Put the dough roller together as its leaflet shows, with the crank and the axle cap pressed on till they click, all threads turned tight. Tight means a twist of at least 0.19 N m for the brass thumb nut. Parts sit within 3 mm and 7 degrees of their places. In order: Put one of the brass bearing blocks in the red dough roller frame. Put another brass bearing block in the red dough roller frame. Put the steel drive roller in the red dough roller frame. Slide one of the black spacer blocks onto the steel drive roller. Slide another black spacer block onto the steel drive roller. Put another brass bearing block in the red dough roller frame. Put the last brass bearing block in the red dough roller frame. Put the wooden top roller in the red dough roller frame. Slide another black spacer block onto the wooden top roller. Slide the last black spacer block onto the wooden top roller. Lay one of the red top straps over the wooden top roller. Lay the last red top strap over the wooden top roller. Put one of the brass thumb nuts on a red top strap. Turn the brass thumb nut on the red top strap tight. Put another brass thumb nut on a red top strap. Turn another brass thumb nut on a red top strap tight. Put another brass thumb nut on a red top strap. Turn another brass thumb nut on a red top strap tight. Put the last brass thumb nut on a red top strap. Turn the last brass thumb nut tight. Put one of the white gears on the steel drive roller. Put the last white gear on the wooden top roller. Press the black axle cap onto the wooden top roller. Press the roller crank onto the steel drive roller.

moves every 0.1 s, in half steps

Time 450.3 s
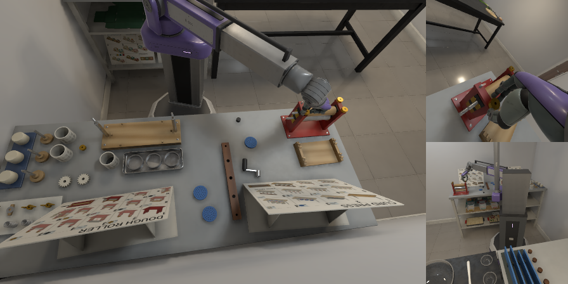C565 R603668365500600500587500549022t515528622i524566623m506564623r491531578l482532570e562619365

R500498500500532500500t501506499i500499500m500497499
R500498500500562500500t502515496i499496499m500493497r500499496l501499497
R500498500500584500500t502518494i499495498m499492496l502499496
R500498502500602500500t502520493i499493498m499491496r500499496
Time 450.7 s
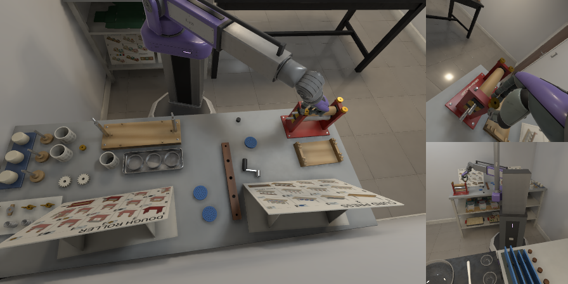C565 R603668364499600501599501514018t515530622i523563622m506562622r491531576l482532567e558619374

R500498502498610500500t503522492i499492498m499490496r500499496l502500496
R500496500496614497500t503525490i499490498m500489496r500499496l501499496
R500496500496614497500t504527488i498489497m500487495r500499496l501499496
R502496500498616500500t504530486i498487496m499486494r500499496l501499496
